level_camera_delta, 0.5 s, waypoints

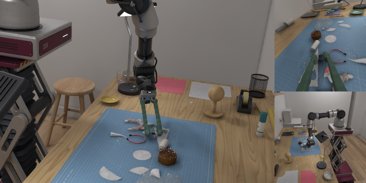R 100 611 1145, 17 62 -76, -98 1 -21, 26. Camera 640, 2 37 93, 100 -7 0

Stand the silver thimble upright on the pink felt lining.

R503499488514479505500
